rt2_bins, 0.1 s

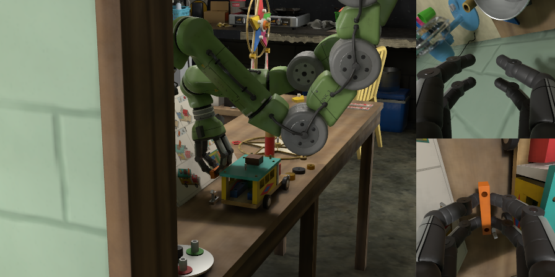R 519 -113 71, -26 1 -97, -96 6 26, 7, tips 19 -12 146, 18 10 146, -18 11 145, -18 -11 146. L 575 339 320, 68 20 -71, -68 54 -49, 27, tips 18 21 146, 18 -22 147, -18 -22 147, -18 21 147. Base. Camera -210 1567 677, 40 -88 -27, -91 -41 -1

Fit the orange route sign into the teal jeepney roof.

0 129 127 140 128 119 113 255 128 128 128 128 128 128 128 128 128 128 128 128 128 128 128 128 128 128 202 128 128 128 128 128 128 128 128 128 128 128 128 128 128 128
